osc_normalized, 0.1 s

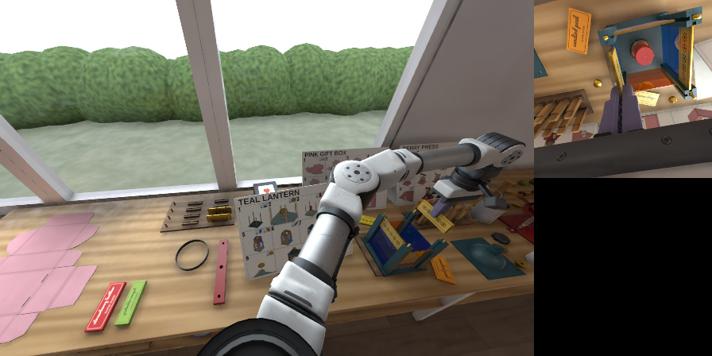R 551 -580 243, 0 0 -100, -2 100 0, 2. Base. Head -7 39. Camera 255 -11 676, 77 -9 -63, -12 -99 0

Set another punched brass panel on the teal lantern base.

[-0.001, -0.013, -0.050, 0.000, 0.000, 0.000, 1.00, 0.000, 0.000, 0.000, 0.000, 0.000]
